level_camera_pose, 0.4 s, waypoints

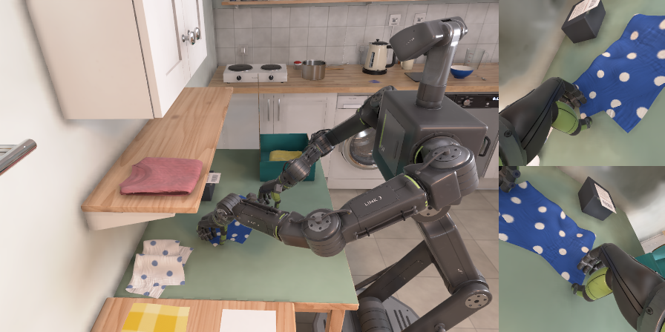R 56 784 1009, 0 100 0, -82 0 57, 30, tips 15 24 125, 21 69 125, 4 69 126, -13 69 121, -28 71 109. L -129 786 850, 0 100 -1, 68 -1 -73, 29, tips 15 -25 124, 21 -69 125, 4 -69 125, -12 -69 121, -28 -72 109. Base. Camera 1625, -1 51 86, 100 3 0
R514696502500600500418500557030t500500500i500500500m500500500r500500500l500500500 L468696462500600499568499427029t500500500i500500500m500500500r500500500l500500500 B500500500

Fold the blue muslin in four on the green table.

R514697502500600500418500557030r500499500 L468698462500600499568499427029m500499500
